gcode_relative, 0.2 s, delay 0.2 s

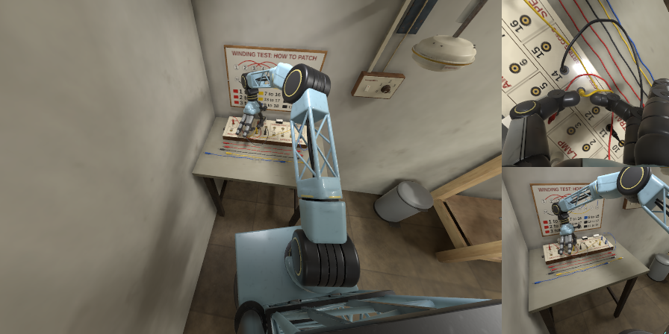R 819 68 71, -37 -8 -93, -56 81 15, 15, tips 0 -21 157, 30 120 161, 0 18 159, -30 125 157. Base. Camera 13 195 787, 58 -7 -81, -12 -99 0

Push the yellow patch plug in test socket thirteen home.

G91 G1 X0.0 Y0.0 Z0.0 A0.0 B0.0 C0.0 S16.1
M100 (index) 0.0 2.2 -1.1
M100 (ring) 0.0 1.1 -0.6
